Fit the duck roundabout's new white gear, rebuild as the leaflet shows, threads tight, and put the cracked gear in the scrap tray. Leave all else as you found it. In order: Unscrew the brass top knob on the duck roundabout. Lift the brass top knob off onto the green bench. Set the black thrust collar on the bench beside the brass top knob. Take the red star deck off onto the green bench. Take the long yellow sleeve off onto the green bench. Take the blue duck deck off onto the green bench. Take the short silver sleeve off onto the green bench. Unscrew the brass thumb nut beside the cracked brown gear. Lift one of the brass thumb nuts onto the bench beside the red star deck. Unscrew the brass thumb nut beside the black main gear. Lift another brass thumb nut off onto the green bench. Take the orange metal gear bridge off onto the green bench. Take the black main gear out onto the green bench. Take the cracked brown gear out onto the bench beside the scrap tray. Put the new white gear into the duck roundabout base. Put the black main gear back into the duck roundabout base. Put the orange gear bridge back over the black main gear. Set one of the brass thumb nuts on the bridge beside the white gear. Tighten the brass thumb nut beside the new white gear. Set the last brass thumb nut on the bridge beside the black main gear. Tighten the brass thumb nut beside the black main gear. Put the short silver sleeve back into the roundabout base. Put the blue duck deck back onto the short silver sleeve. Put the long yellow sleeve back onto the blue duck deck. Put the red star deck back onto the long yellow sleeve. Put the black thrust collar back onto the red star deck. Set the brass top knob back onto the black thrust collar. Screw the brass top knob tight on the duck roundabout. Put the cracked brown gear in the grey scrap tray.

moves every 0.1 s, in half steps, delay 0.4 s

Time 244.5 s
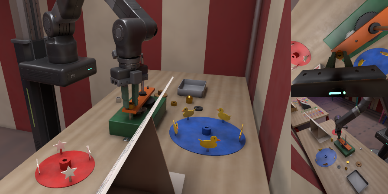C521 R489578431500600500590500543024e456458491

R500498500500614500500
R500498500500614500500
R500498500499614502500
R500498500499614502500
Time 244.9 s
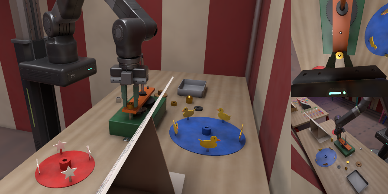C521 R489579431500600500593500463024e456458491

R499498502500614500500
R499498502500614500500
R499498502500614500500
R499498502500606500500
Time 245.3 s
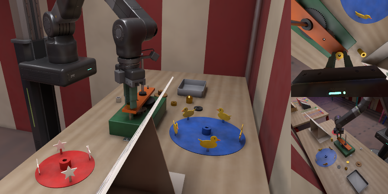C521 R489579431500600500534500406024e456458491

R499498502500568500500
hold
hold
hold
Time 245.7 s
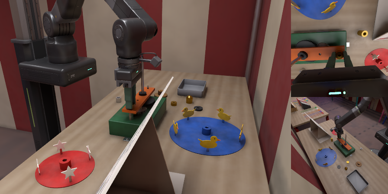C521 R489579430500600500455500411024e456458491

R499498502500500500514
hold
hold
hold
R500498503500476500500
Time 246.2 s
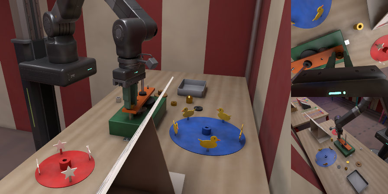C521 R489579430500600500445500416024e456458491

R500498503500430500500
R499498502500398500500
R498498503500388500500
R498498503500386500500
